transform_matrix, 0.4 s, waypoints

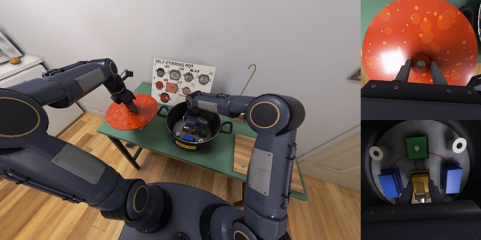R 475 53 27, 0 1 -100, -100 10 0, 33. L 426 367 176, 16 -6 -98, -34 -94 1, 43. Base. Camera 48 19 610, 62 15 -77, 23 -97 0
right matrix: -0.096 -0.995 0.001 0.475 -0.995 0.096 0.011 0.053 -0.011 0.000 -1.000 0.027; gripper: 0.033
left matrix: 0.927 -0.339 0.161 0.426 -0.333 -0.941 -0.064 0.367 0.173 0.005 -0.985 0.176; gripper: 0.043
base: 0.000 0.000 0.000

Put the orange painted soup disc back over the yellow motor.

right matrix: -0.096 -0.995 0.001 0.475 -0.995 0.096 0.010 0.053 -0.010 0.000 -1.000 0.026; gripper: 0.050
left matrix: 0.927 -0.339 0.162 0.426 -0.334 -0.941 -0.063 0.368 0.174 0.004 -0.985 0.177; gripper: 0.031
